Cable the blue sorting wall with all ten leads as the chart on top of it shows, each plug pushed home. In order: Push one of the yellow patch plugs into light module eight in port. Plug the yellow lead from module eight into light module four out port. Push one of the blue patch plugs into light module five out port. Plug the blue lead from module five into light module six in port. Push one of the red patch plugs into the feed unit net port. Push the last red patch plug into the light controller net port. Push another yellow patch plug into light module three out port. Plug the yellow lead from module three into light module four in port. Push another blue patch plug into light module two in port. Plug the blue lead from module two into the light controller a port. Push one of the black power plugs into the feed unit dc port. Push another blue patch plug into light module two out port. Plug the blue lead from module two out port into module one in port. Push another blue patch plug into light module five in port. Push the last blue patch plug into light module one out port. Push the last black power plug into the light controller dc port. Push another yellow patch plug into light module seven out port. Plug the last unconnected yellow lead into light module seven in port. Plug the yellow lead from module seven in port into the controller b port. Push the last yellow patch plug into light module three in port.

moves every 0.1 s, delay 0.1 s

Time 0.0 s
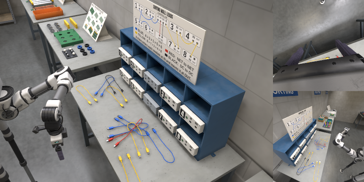C538 R410733431500600500470500596110e402686521

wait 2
R498501500499500501500
R496502500499499503500e499500503
R493503499498499505500e498499504
R491503499496498507500e498501505
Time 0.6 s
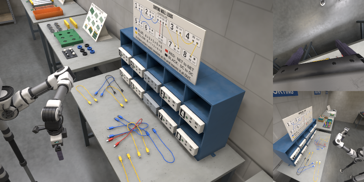C538 R409733431498600499470500595110e402686521

R488503498495497510500e497501508
R486503498494496512500e496501510
R484502496493495513500e495500511
R481500495491494515500e495503513
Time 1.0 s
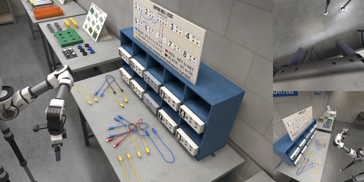C538 R404735430484598491465503594110e401686524

R480498493490492517500e494503515
R481495492489490519500e493503516
R482491491488488521500e492503517
R484486489486487522500e490503519
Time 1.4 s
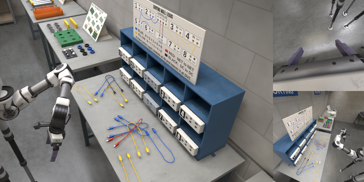C538 R396733427463590475453506588110e398687530

R488482487485484523500e489503520
R493477486485481524500e488503521
R500473486485479526500e487504522
R509469487484476526500e485504522
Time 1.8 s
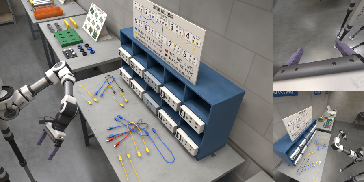C538 R392725422447567448432503573110e394688537

R520467489484473527500e484506523
R531466493484471528500e482505524
R542467498485468529500e481505523
R554470505486466530500e479504524
